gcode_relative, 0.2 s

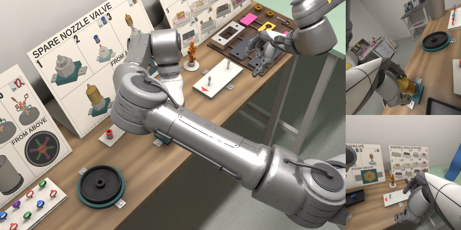R 535 13 1043, 18 43 -89, 93 -38 1, 38, tips 12 13 134, 16 88 135, 6 47 80, -11 43 71. L 561 280 920, 0 0 -100, 93 -37 0, 45, tips 14 -20 134, 26 -82 135, 7 -82 135, -11 -44 71. Camera -91 665 1887, 53 -33 -78, -53 -85 0

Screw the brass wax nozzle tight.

T1 G91 G1 X0.0 Y0.0 Z0.0 A0.0 B0.0 C0.0 S39.1
T2 G91 G1 X0.1 Y-0.5 Z0.4 A0.2 B0.2 C23.3 S45.1
